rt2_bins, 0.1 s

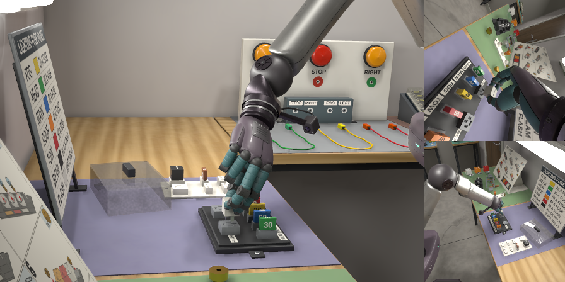R 501 410 919, 46 15 -88, -32 95 0, 20, tips 16 30 124, 24 65 125, 6 65 125, -10 42 56, -22 42 51. Camera 406 1306 1231, 14 -96 -23, -99 -15 3

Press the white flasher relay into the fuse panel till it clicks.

0 128 128 128 128 128 128 241 128 128 128 128 128 128 128 128 128 128 128 128 128 128 128
